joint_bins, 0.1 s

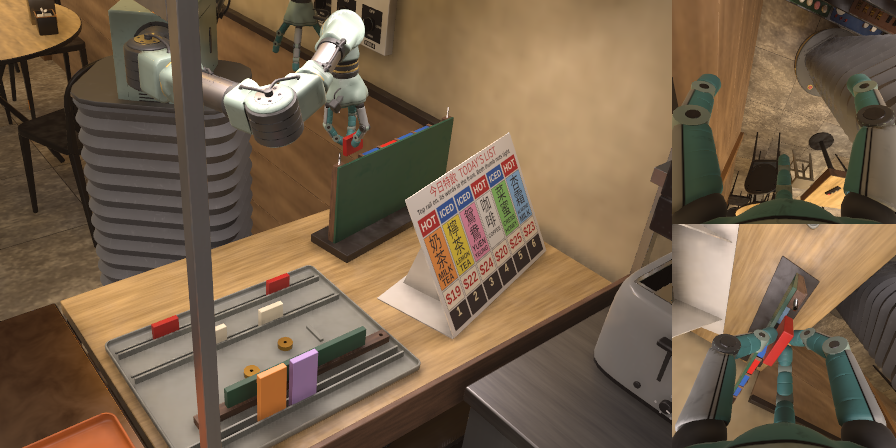R joints 90 41 -72 115 -138 131 65, 465 -185 270, 12 0 -99, -76 64 -9, 12, tips 0 -17 146, 10 8 145, -10 8 145. L joints -25 130 34 142 -85 75 -45, 299 262 288, 0 0 -100, 0 -100 0, 142, tips 0 82 147, 71 -41 147, -71 -41 147. Torso joints 455. Base. Camera 525 -1626 974, -5 84 -54, 100 9 5

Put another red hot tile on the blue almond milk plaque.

123 130 129 133 125 124 132 0 128 128 128 128 128 128 128 128 128 128 128 128 128 128 128 128 255 128 128 128 128 128 128 128 128 128 128 128 128 128
